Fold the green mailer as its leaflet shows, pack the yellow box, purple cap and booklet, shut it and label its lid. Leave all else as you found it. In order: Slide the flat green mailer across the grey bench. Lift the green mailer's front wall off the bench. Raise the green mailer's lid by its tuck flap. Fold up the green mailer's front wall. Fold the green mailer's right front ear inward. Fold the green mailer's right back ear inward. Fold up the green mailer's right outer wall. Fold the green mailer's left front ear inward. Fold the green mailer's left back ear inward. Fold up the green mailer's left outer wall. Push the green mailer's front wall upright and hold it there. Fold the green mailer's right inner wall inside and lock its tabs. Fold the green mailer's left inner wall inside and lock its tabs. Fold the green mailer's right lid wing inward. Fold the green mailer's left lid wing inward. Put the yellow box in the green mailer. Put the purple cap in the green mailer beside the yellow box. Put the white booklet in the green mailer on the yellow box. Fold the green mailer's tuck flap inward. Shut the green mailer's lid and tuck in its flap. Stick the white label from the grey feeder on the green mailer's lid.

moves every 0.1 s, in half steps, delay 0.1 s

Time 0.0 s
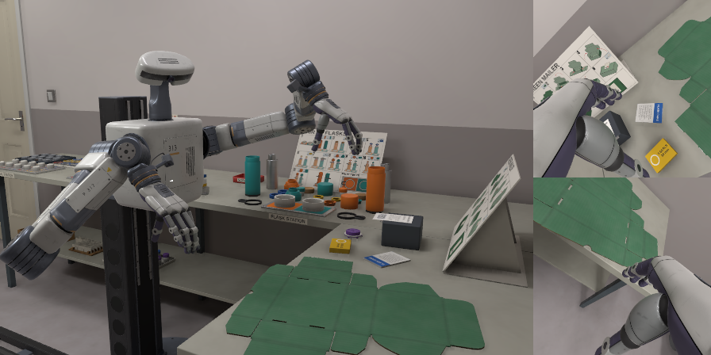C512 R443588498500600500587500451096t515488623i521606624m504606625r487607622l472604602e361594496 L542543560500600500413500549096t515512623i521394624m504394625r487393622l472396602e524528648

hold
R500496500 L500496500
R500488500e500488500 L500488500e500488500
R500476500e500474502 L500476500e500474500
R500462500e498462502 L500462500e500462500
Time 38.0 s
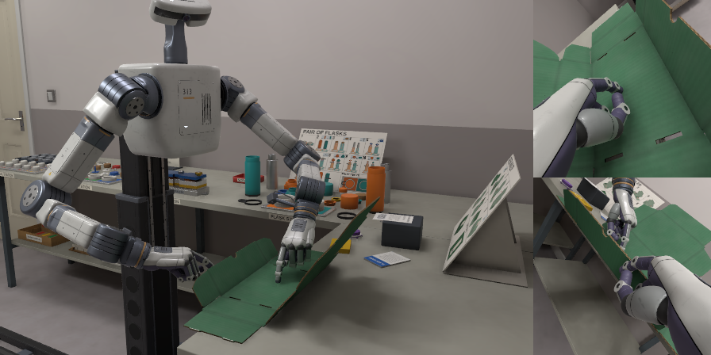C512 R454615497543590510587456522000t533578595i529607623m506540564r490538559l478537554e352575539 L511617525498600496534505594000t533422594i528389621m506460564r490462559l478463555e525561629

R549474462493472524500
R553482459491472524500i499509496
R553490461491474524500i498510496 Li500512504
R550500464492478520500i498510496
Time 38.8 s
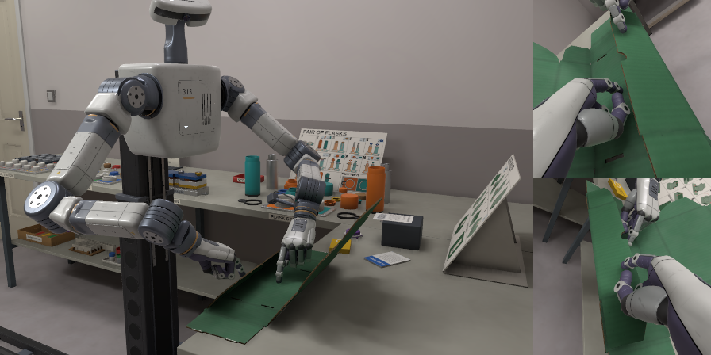C512 R470610485513599508582485555000t533578595i530615619m506540564r490538559l478537554e374569503 L512617524498600495534505594000t533422594i528389621m506460564r490462559l478463555e525561629

R496496499499492504500i496503499
R485490505498488502500i497502499
R470486514498486502500i498500500 Li502513504
R455492521498490502500i499499501 Li501514504
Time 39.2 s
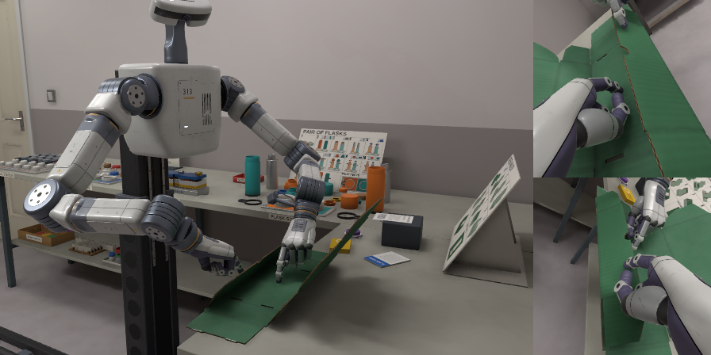C512 R468608486511599508578487562000t533578595i527618618m506540564r490538559l478537554e375567500 L512617524498600495534505594000t533422594i528390621m506460564r490462559l478463555e525561629

R445496519497492505500i499497501
R441490500493484507500i500496502 Li501514504
R445480472490474512500i500493503
R450476445487470515500i502495502
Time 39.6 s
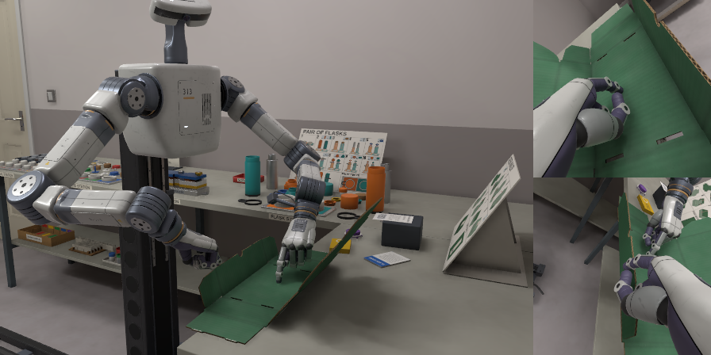C512 R456606488506600505571492570000t533578595i527614619m506540564r490538559l478537554e366563500 L512617524498600495534505594000t533422594i528389621m506460564r490462559l478463555e525561629

R460486433486472513500 Li502515505
R475512444490476510500
R491534463495484507500
R500534480497492505500 Li501515504
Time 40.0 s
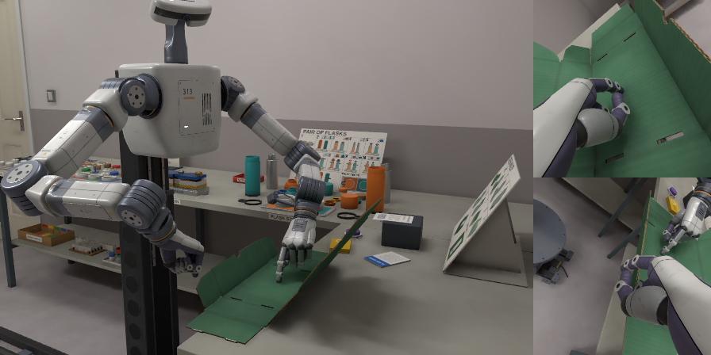C512 R449605476498600497557504582000t533578595i529610621m506540564r490538559l478537554e367556493 L512617524498600495534505594000t533422594i529390621m506460564r490462559l478463555e525561629

R502524489498496502500
hold
hold
hold
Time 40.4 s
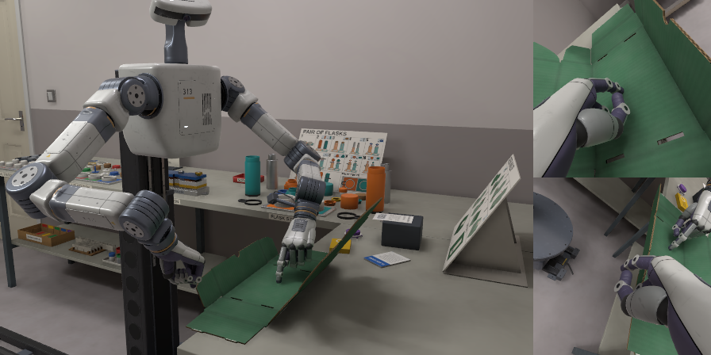C512 R449609474497600496555505584000t533578595i529610621m506540564r490538559l478537554e370557493 L512617524498600495534505594000t533422594i529390622m506460564r490462559l478463555e525561629

hold
R506502491500498500500
R511500484
R523494471500496500500
R533490461
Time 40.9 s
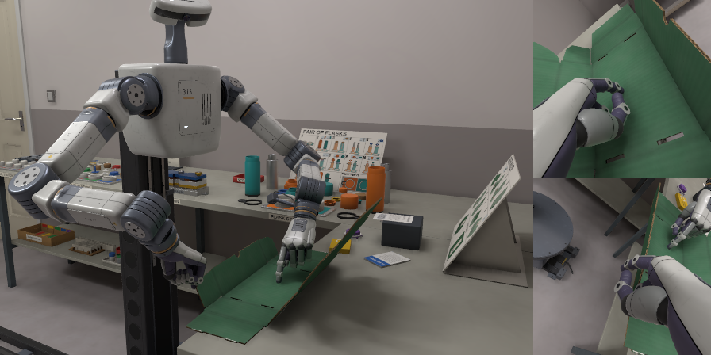C512 R450609472497600496554505584000t533578595i529610621m506540564r490538559l478537554e372557492 L512617524498600495534505594000t533422594i529390622m506460564r490462559l478463555e525561629

R547486462
R559482470
R567480487
R569480507 Li501514503
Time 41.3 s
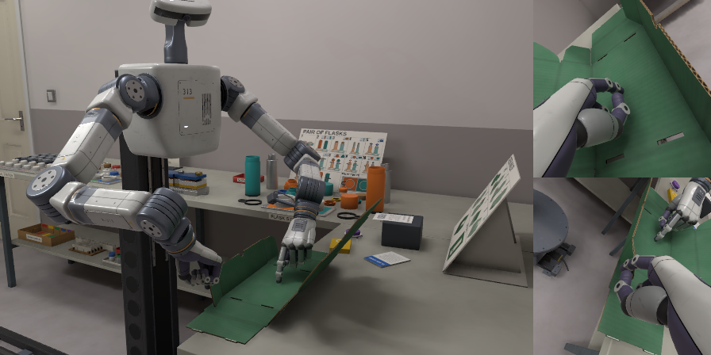C512 R461605465497600496553505585000t533578595i529609621m506540564r490538559l478537554e383558489 L512617524498600495534505594000t533422594i529391622m506460564r490462559l478463555e525561629

R559484531i499501500 Li501513503
R549488549
R529498562
R510506569i499502499
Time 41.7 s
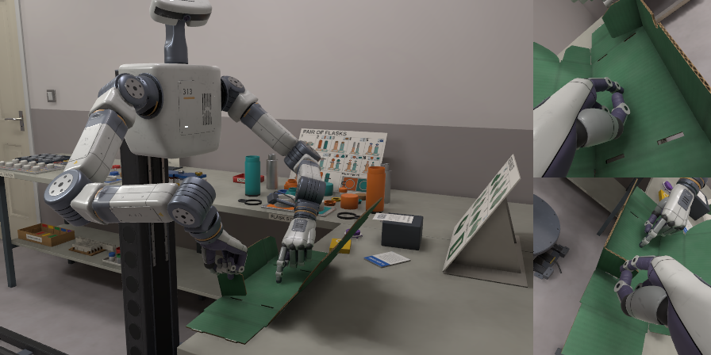C512 R472602473497600495553506585000t533578595i529608622m506540564r490538559l478537554e393560488 L512617524498600495534505594000t533422594i529390621m506460564r490462559l478463555e525561629

R494514562i500503499 Li501514504
R485518550
R486516533
R491512518
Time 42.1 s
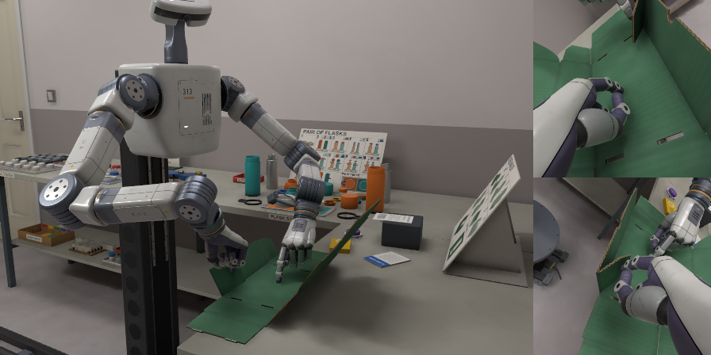C512 R470604485497600495553506585000t533578595i528610621m506540564r490538559l478537554e388563492 L512617524498600495534505594000t533422594i529390621m506460564r490462559l478463555e525561629

R500504500
R505496485
R514488467 Li501514505
R516482450i501500500
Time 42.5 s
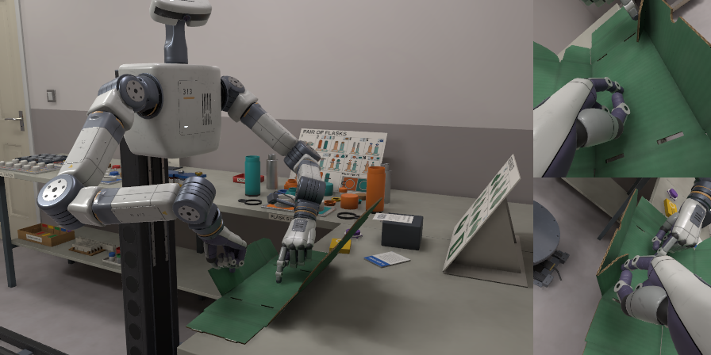C512 R470604485497600495553505585000t533578595i528611621m506540564r490538559l478537554e387563492 L512617524498600495534505594000t533422594i529390621m506460564r490462559l478463555e525561629

R511474434
R505468424500504500500i501499500 Li501513504
R516466417498514500500i500499500 Li500514504
R537470419496522503500
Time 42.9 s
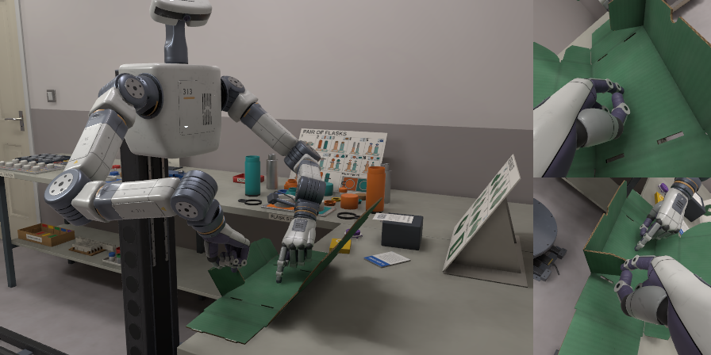C512 R473598471497600496555505584000t533578595i529611621m506540564r490538559l478537554e393560488 L512617524498600495534505594000t533422594i529390622m506460564r490462559l478463555e525561629

R556478424496526503500
R566488430496526503500 Li501514503
R575500434496524503500
R582508439498522500500 Li501512503
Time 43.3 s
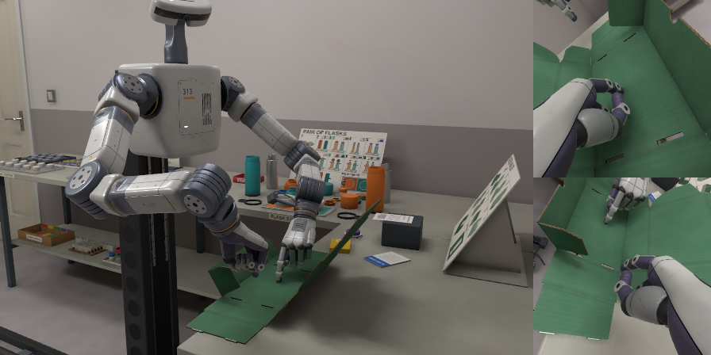C512 R484594455494600495569508572000t533578595i529610621m506540564r490538559l478537554e406555485 L512617524498600495534505594000t533422594i529390622m506460564r490462559l478463555e525561629

R580518443498520500500 Li501513503
R573528449498516500500
R548548466498510500500
R518560486 L500522508i501513504
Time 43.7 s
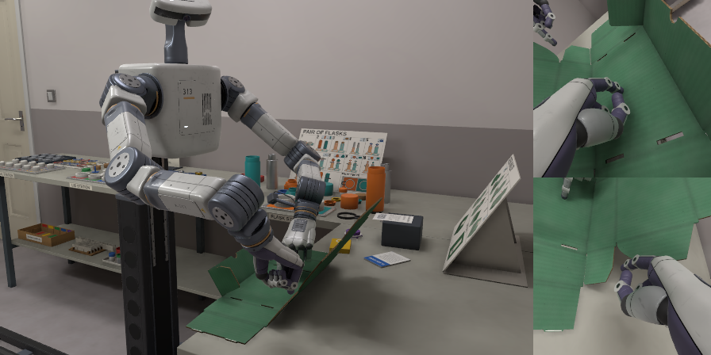C512 R499598445493600496577508563000t533578595i529610621m506540564r490538559l478537554e427547484 L512617524498600495534505594000t533422594i529390621m506460564r490462559l478463555e525561629

R481552508498502498500
R456530525500504498500 Li501514504
R444504534501506496500
R442484538503510493500 Li500514504
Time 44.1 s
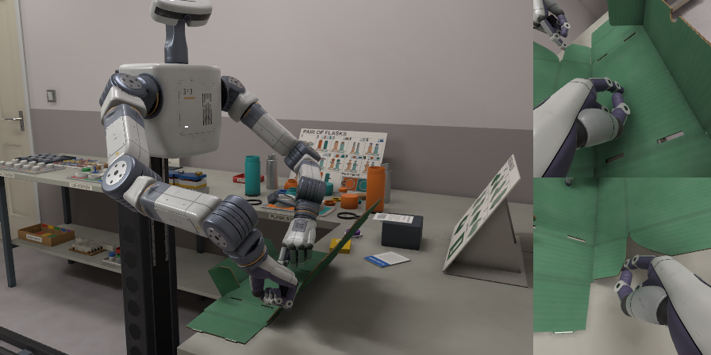C512 R495606447494600495579508561000t533578595i528610621m506540564r490538559l478537554e424552486 L512617524498600495534505594000t533422594i529390621m506460564r490462559l478463555e525561629

R451480549505512493500i501499500
R462484563507512493500
R478494572507512493500
R492506573507514493500i502500500
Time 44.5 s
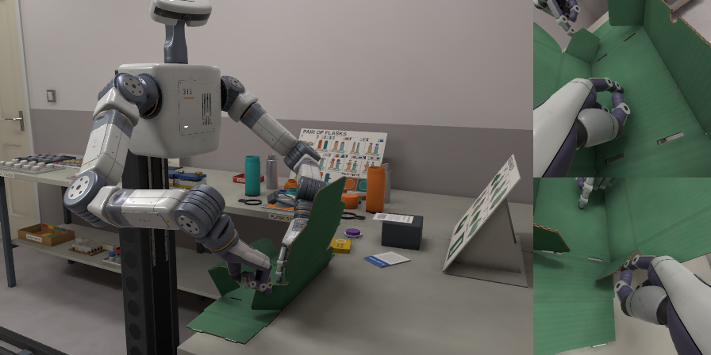C512 R485602459499600498585502553000t533578595i528609621m506540564r490538559l478537554e403560488 L512617524498600495534505594000t533422594i529390621m506460564r490462559l478463555e525561629

R514518571506514491500
R529524564506514491500
R538526546505512493500i501501500
R540526529505510493500 Li501514505
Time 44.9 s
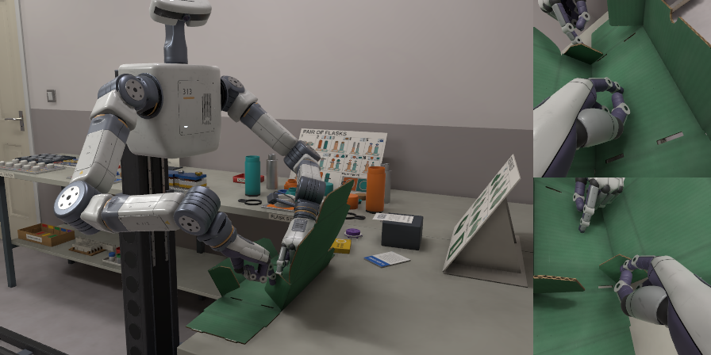C512 R488606473505600502590495544000t533578595i529608622m506540564r490538559l478537554e394567495 L512617524498600495534505594000t533422594i529390621m506460564r490462559l478463555e525561629

R532520516503508495500i500502500
R520514506i500503499
R504504499 Li501513504
R488496490 Li500514504
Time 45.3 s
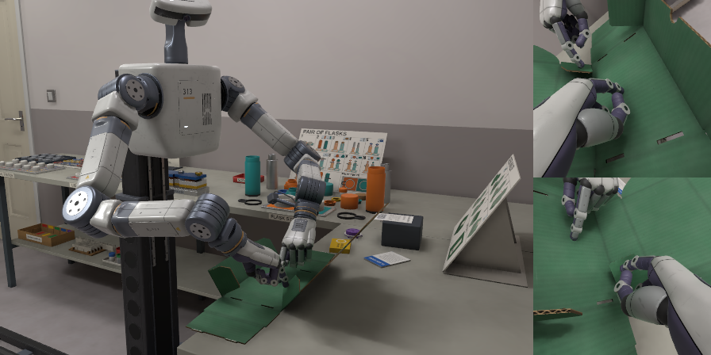C512 R494609476508600503591492540000t533578595i529609622m506540564r490538559l478537554e397571498 L512617524498600495534505594000t533422594i529390622m506460564r490462559l478463555e525561629

R470488484
R456480474
R453468456502500498500 Li500514503
R450460443
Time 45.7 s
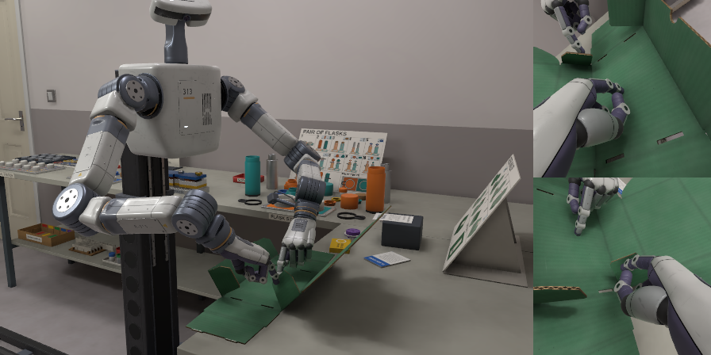C512 R487605472508600503591491540000t533578595i529611621m506540564r490538559l478537554e392569497 L512617524498600495534505594000t533422594i529390622m506460564r490462559l478463555e525561629

R434464444506498489500i499499500 Li501513503
R416478456510496480500
R400502479511500475500
R398524498511504473500
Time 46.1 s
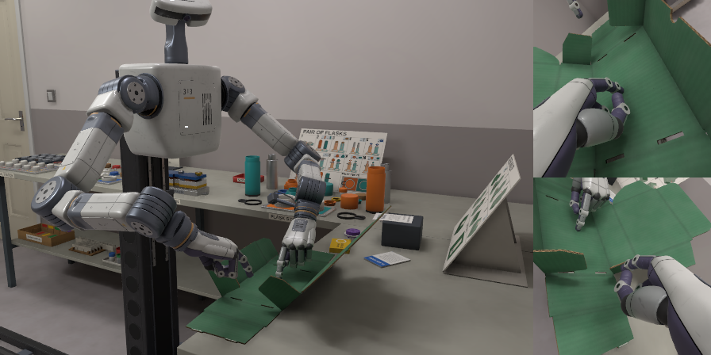C512 R472599462519598508589480540000t533578595i528610621m506540564r490538559l478537554e382565495 L512617524498600495534505594000t533422594i529390621m506460564r490462559l478463555e525561629

R399546516511508475500
R405558525510512478500
R414568529508514480500
R424578529508514480500
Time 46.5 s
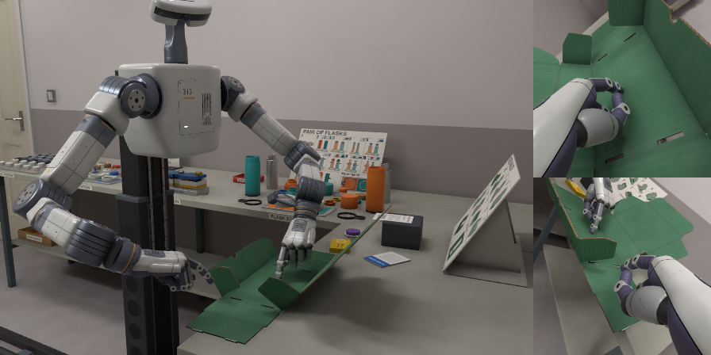C512 R451608466537592513586461532000t533578595i528610621m506540564r490538559l478537554e365569509 L512617524498600495534505594000t533422594i529390621m506460564r490462559l478463555e525561629

R454594524507512484500
R485602517504508489500
R514582507503504493500
R527556501
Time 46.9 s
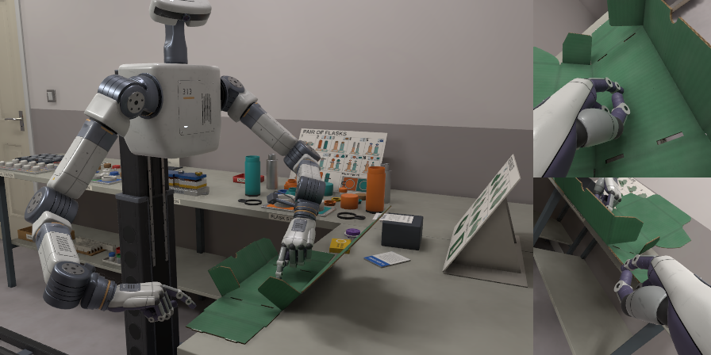C512 R444627471548587513584450523000t533578595i528610621m506540564r490538559l478537554e363577523 L512617524498600495534505594000t533422594i529390621m506460564r490462559l478463555e525561629

R528532496
R518518496
R507508496
R504504499
